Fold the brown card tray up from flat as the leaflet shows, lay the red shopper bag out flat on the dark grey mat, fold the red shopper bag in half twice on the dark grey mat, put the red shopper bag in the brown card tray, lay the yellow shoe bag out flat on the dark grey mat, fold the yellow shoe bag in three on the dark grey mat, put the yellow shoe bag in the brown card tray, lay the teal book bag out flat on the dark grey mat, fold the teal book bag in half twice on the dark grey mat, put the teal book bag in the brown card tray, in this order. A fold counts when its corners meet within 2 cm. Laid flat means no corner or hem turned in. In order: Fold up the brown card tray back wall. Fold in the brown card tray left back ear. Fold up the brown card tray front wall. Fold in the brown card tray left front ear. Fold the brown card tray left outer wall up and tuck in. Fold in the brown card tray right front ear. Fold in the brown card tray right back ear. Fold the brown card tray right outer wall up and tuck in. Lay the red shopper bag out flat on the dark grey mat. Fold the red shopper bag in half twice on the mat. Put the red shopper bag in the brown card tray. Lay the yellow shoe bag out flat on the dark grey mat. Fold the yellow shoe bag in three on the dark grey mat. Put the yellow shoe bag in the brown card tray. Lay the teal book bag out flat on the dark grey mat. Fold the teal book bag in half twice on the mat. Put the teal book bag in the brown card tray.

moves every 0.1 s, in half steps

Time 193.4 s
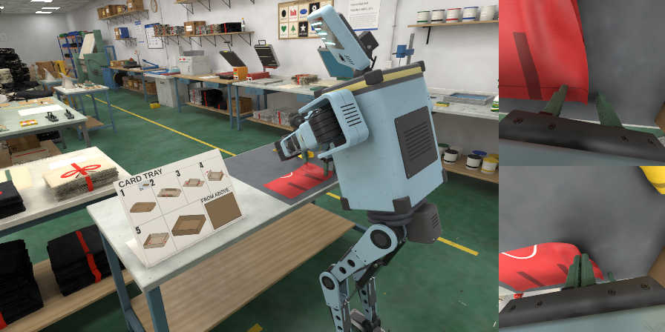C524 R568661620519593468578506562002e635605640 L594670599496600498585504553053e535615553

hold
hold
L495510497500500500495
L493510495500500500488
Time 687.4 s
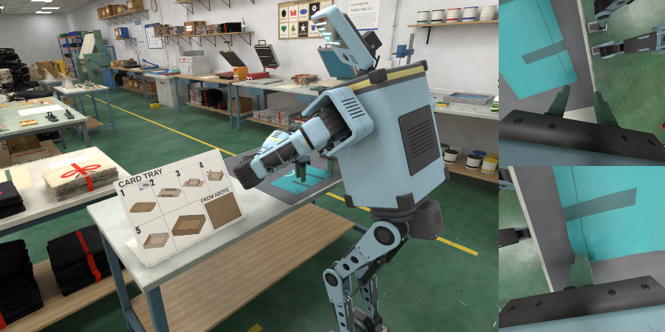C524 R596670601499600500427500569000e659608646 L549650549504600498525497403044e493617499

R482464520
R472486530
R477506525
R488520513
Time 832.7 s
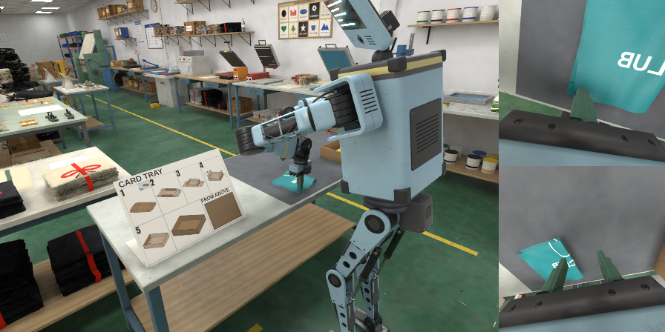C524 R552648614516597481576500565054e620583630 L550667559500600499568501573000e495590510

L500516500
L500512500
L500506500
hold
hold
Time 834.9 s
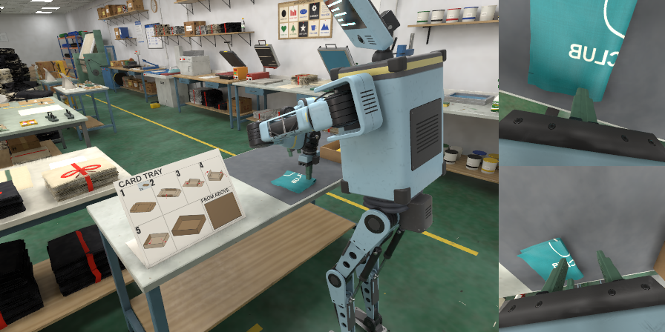C524 R552648613516597481576500565054e620583630 L563663575500600499568501573000e506591529

L511522512
L508520511
L508518507
L508514507
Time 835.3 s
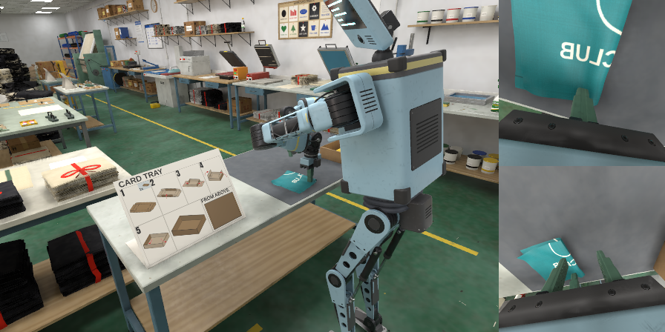C524 R552647613516597481576500565054e620583630 L565668578500600499568501573000e508594531

L508508509
L508504509
L508502511
L508502511
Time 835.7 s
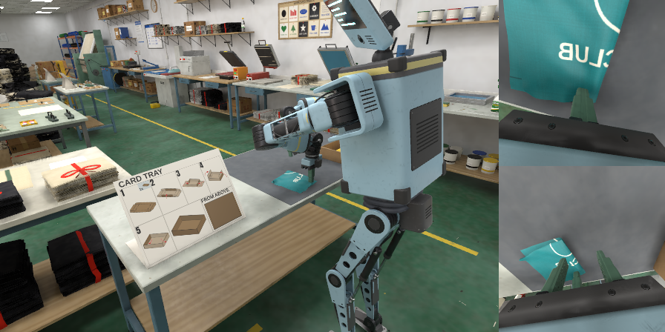C524 R552647613516597482576500565054e620583630 L567669580500600499568501573000e510594532

L508504507
hold
hold
L500488502
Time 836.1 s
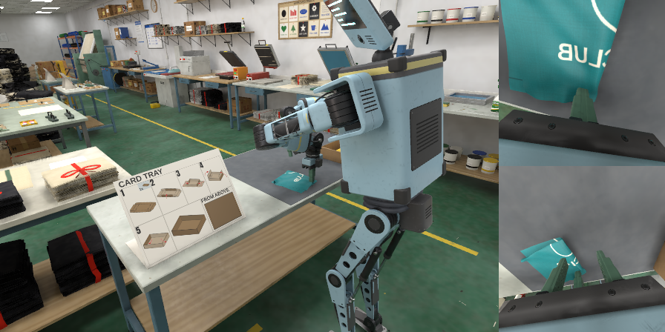C524 R552648613516597481576500565054e620583630 L567669581499600499568501573000e511595533

L498472498502500500510
L479466478
L460468453500500500518
L446476438
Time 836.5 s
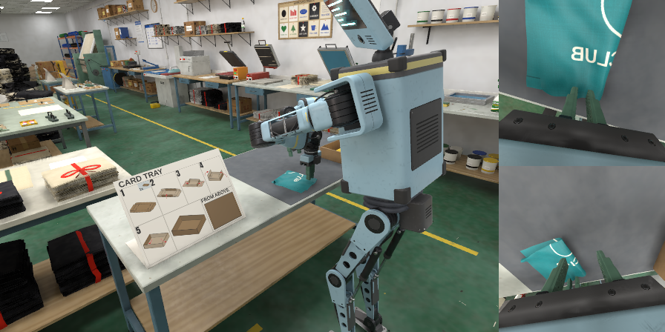C524 R552648614516597481576500565054e620583630 L563663576499600500568500573021e505591528

L441482435500500498509
L439492435
L442502438498500500500
L463504461
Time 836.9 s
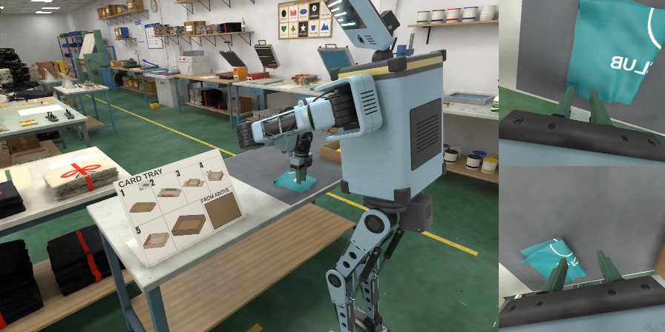C524 R552648613516597481576500565054e620583630 L550661562500600500568500573030e495587512

hold
hold
hold
L511510502502480500506
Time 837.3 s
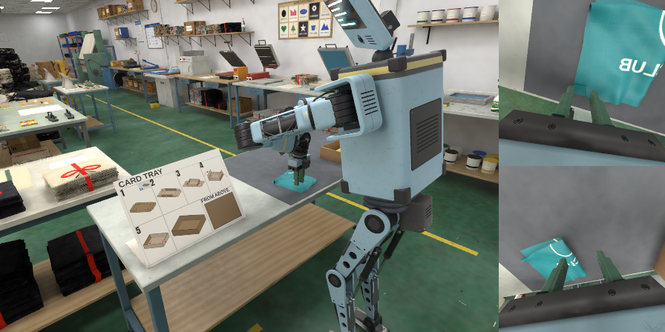C524 R552648614516597481576500565054e620583630 L549661560500600500568500573030e494586510

L521522504502464500508
L521530504502468500500
L511532504502480500500
L504528501500492500500
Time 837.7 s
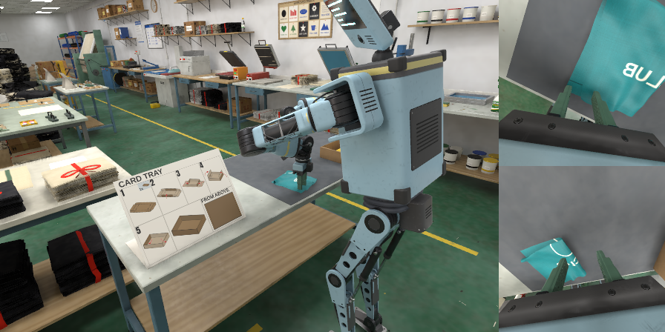C524 R552648613516597481576500565054e620583630 L552667561500600501551499586038e497592511

L502520500
L500510500
hold
hold
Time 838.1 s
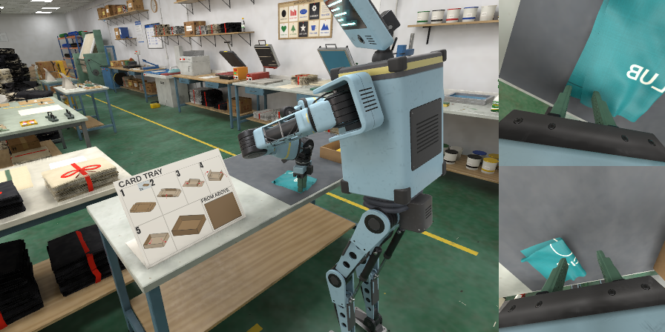C524 R552647613516597481576500565054e620583630 L552669561500600501550499587038e497594511

L500504502500500500494
L503504505500500500490
L504504507
L503504505500500500490
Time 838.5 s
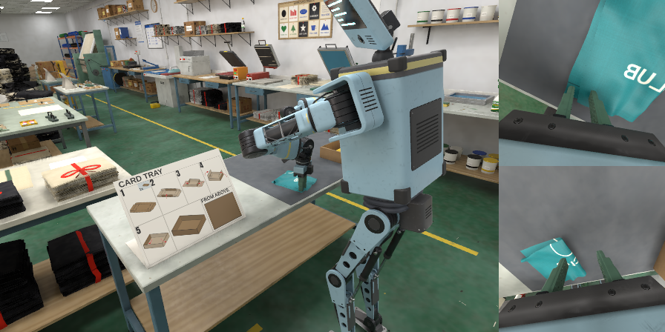C524 R552648613516597481576500565054e620583630 L553669562501600501550498587021e498594512

L504504507502500500490
L503504505500500500494
L503504505500500498500
L506504507502500498493
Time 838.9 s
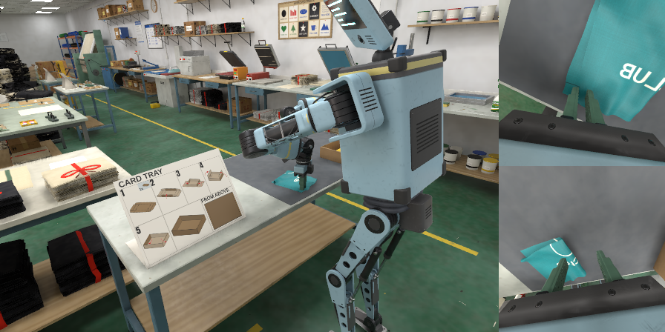C524 R552648613516597481576500565054e620583630 L554669564501600502550498587009e498594513

L506504509504500497493
L505506505504500497500
L503502505505500497495
L503502504
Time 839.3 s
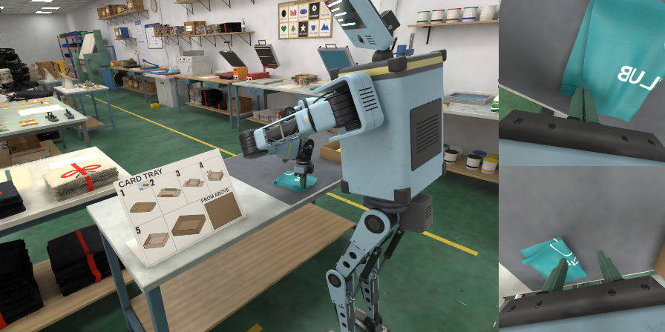C524 R552648613516597481576500565054e620583630 L554669565503600505549494587002e498594512

L503502504
L503500504
L502486502498500500500
L500472502495500503500
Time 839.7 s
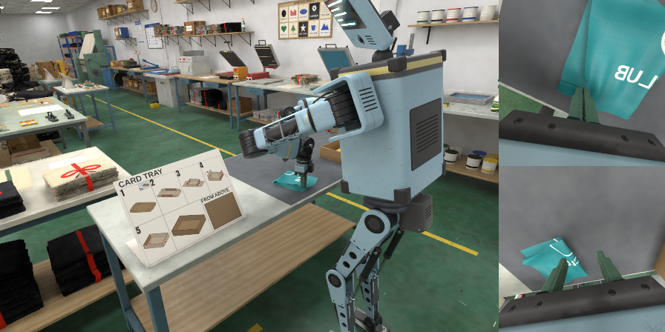C524 R552648613516597481576500565054e620583630 L555667565502600504549495587002e498594512

L500478500
hold
hold
hold
L491500494507512494500
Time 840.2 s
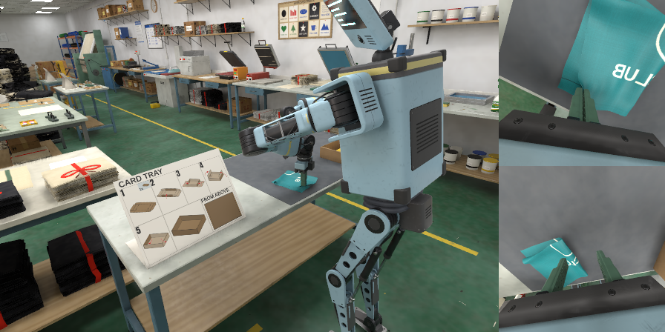C524 R552647613516597481576500565054e620583630 L555665565502600503549497587002e498593514

L481502488514524489500
L478506484516524489500
L483508485514520489500
L485510487514516489500
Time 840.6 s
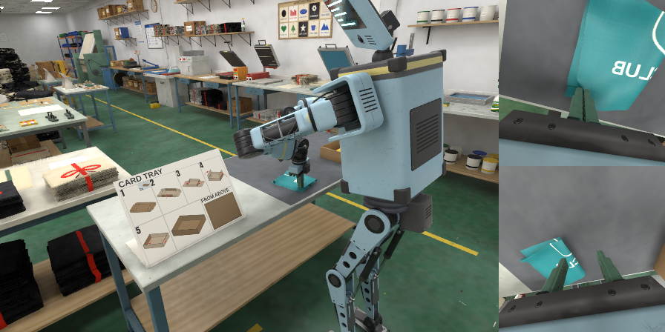C524 R552647613516597481576500565054e620583630 L551666563509599511561485578002e493591502

L486510491512512489500
L491506494507508494500
hold
hold
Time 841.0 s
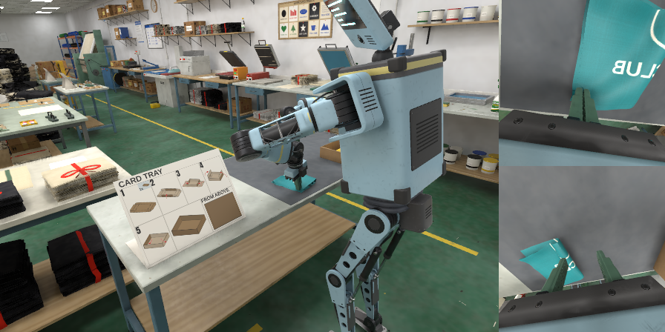C524 R552647613516597481576500565054e620583630 L549668561516597517566476571002e492590496

hold
L502500502500500500510
L502500502500500498511
L500500500
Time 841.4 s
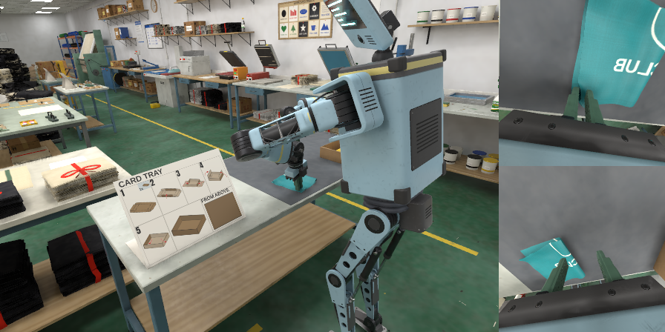C524 R552648613516597481576500565054e620583630 L549668561516597517566476571013e492590497

L495498497500500500509
L494496493
L494496491500500500504
L495488495
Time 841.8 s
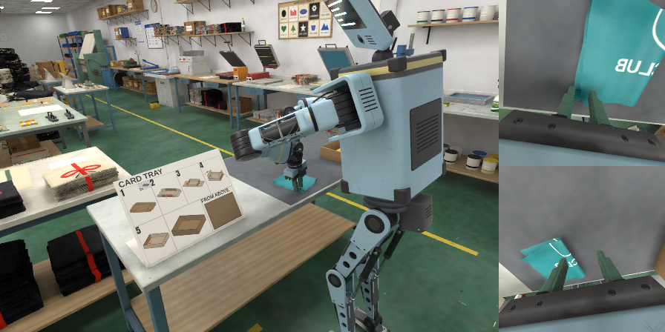C524 R552647613516597481576500565054e620583630 L548667560516597517566476571026e491589495

L495476497
L498464498
L500462500
L500476500
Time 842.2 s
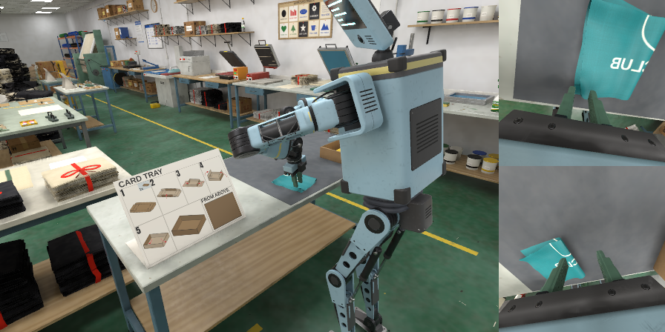C524 R552647613516597481576500565054e620583630 L547660559516597517566476571026e490586494

L500490500
hold
hold
L512506508493500508490e507500542
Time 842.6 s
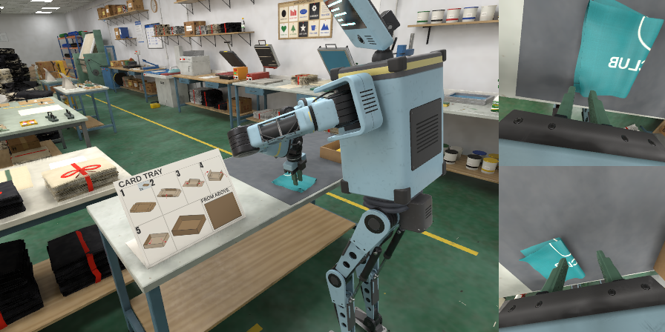C524 R552648613516597481576500565054e620583630 L547659559516597517566476571026e490585494

L524510516485500515482e516506576
L526510519481500518500
L526510517481500516493
L521516512484500513500
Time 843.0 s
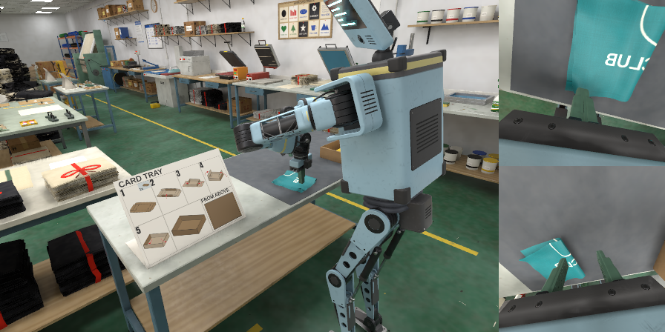C524 R552648614516597481576500565054e620583630 L553661563505600505568493573000e494587511

L516520507490500510500
L509526502495500505500
L500530498
L492522493
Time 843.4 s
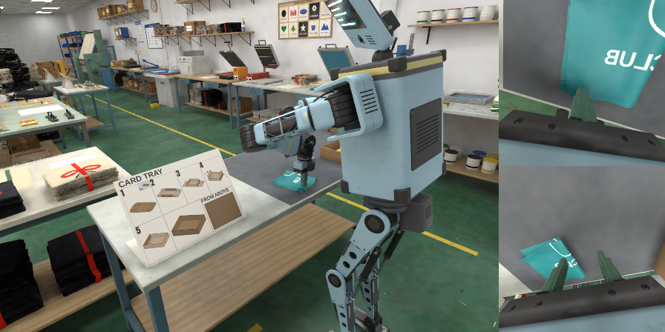C524 R552648613516597481576500565054e620583630 L555666564500600500568500573000e498590516

L487512486
L487506484500500500500
L487504484
L487504486
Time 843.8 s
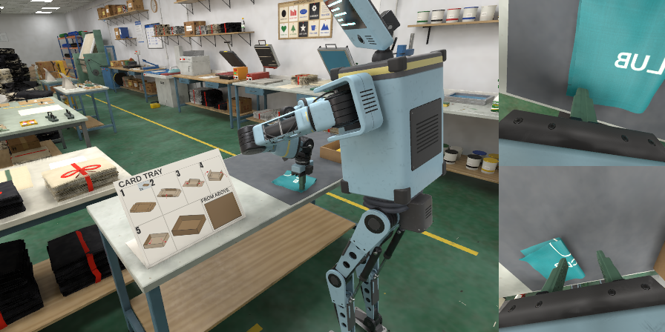C524 R552647613516597481576500565054e620583630 L552669561500600500568500573000e496591513

L489504488
L492506491
L495508497
hold
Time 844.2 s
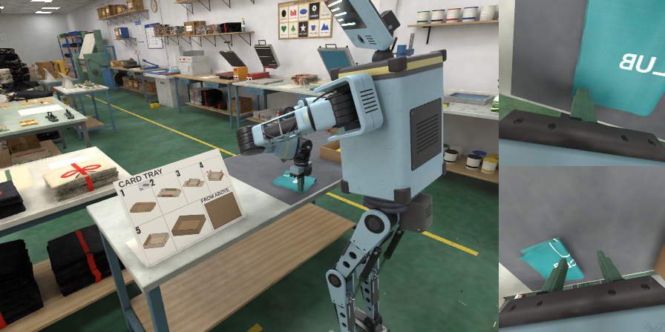C524 R552647613516597481576500565054e620583630 L550669559500600500568500573000e496590510

hold
hold
hold
L498488498
L498472498
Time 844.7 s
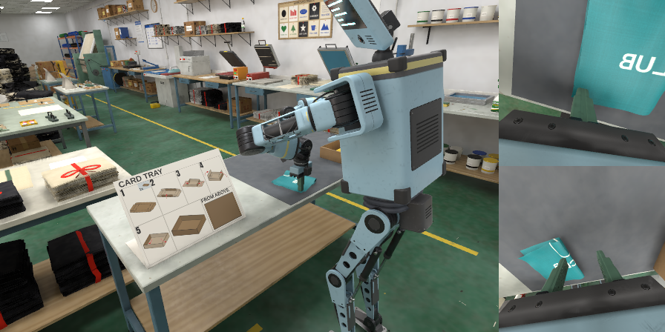C524 R552648613516597481576500565054e620583630 L550668559500600500568500573000e495590510

L500462500
L500462500
L500476500
hold
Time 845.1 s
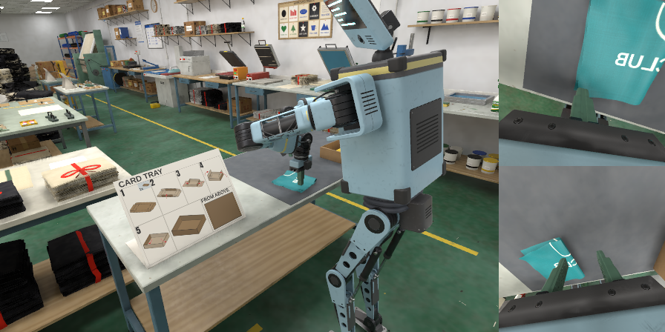C524 R552647613516597481576500565054e620583630 L550661559500600500568500573000e494586510

hold
hold
L499500513508500507525
L497498523515500513540
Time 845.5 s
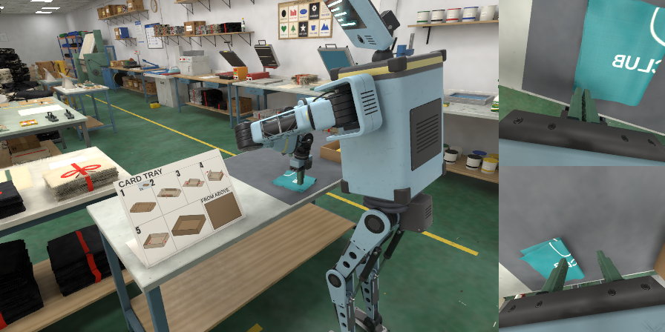C524 R552648613516597481576500565054e620583630 L550661560498600502568500573003e494587511

L497498523517500515540
L498498521517500513532
L499500515510500508500
hold
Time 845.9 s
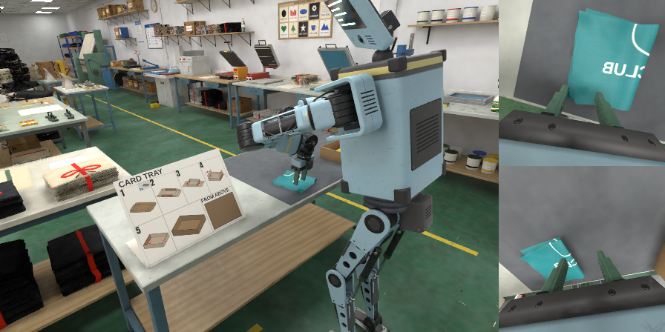C524 R552647613516597481576500565054e620583630 L550661564489599513568498573050e495587513

hold
hold
L503502504497490496485
L506506507492480491470
L508510509490474490500
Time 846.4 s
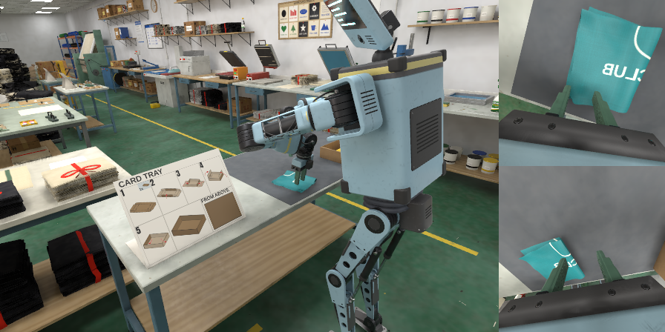C524 R552647613516597481576500565054e620583630 L550661565491599509562498578034e496588514

L510510508492474489473
L508508509492476489500
L508510509492478489494
L508520507494482493500
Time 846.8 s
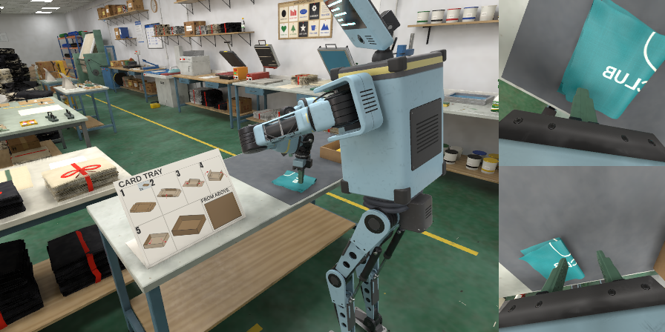C524 R552647613516597481576500565054e620583630 L552664567498600502547500589000e498591515

L505530503495490497500
L502526502498496498500
L500516500
L498508500
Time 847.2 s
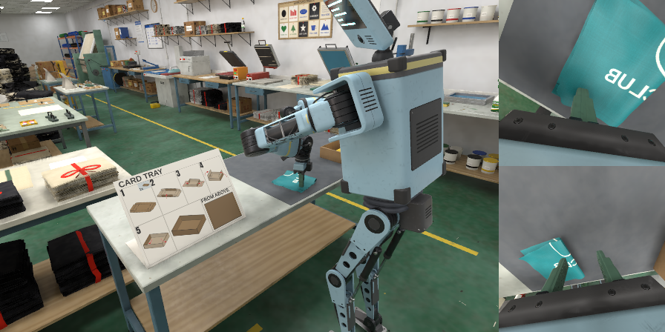C524 R552648613516597481576500565054e620583630 L552669568500600499542501591000e500594516

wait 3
L500502500
hold
hold
L499502506
L500502512
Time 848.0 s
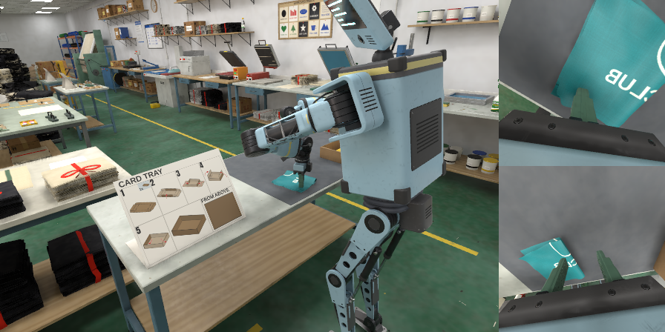C524 R552648613516597481576500565054e620583630 L552669568500600499542501591000e500594516

L501500516
L501502516
L501502516
L501500516
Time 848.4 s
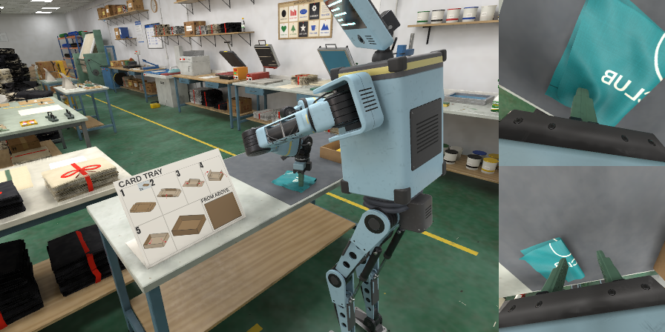C524 R552648613516597481576500565054e620583630 L553669571500600499542501591000e501594518

L500502518
L499502516
hold
L501502504
